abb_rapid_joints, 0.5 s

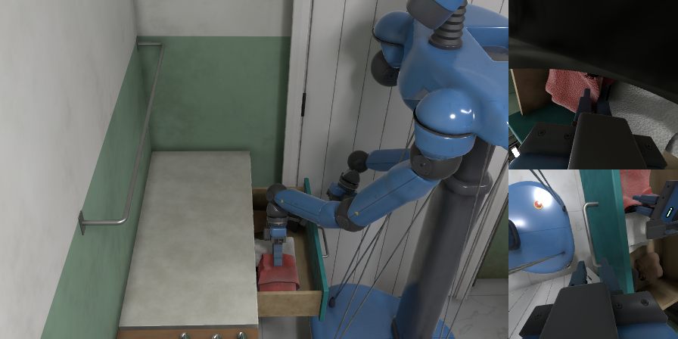R joints 11 -52 131 22 -62 -111, 203 -163 740, 36 27 -89, 93 -1 37, 28. L joints -50 25 50 -21 -100 50, 394 -34 670, 0 53 -85, 0 -85 -53, 13. Torso joints 626. Base. Camera 543 1187 2014, -4 -79 -62, -100 4 2
T_ROB_R: MoveAbsJ [11.0,-51.7,130.6,22.3,-61.9,-111.1], vmax, fine, tool0;
T_ROB_R: g_MoveTo 28.4;
T_ROB_L: MoveAbsJ [-49.5,25.0,50.0,-20.5,-99.7,50.5], vmax, fine, tool0;
T_ROB_L: g_MoveTo 12.8;
Set_torso [626.3];
Set_base [0.0,0.0,0.0];

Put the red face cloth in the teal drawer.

T_ROB_R: MoveAbsJ [11.2,-51.7,130.6,22.4,-62.0,-111.3], vmax, fine, tool0;
T_ROB_L: MoveAbsJ [-49.4,24.2,52.4,-20.4,-101.0,49.7], vmax, fine, tool0;
T_ROB_L: g_MoveTo 25.4;
Set_base [0.0,-0.1,0.0];
